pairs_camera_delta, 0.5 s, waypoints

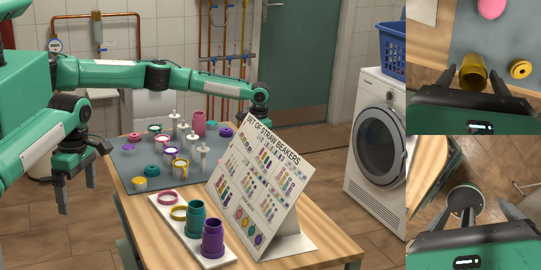R -287 139 1148, -2 91 41, -30 38 -87, 110. L 200 43 1859, -1 91 41, -47 -36 81, 76. Base. Camera 873, 2 -91 -41

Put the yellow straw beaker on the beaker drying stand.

R: position x=+0 y=+0 z=+0 | L: position x=+0 y=+0 z=+0 rotation rx=+0.3 ry=+0.2 rz=+0.3 grip=-29 | base forward=+0 left=+0 turn_left=+0.0
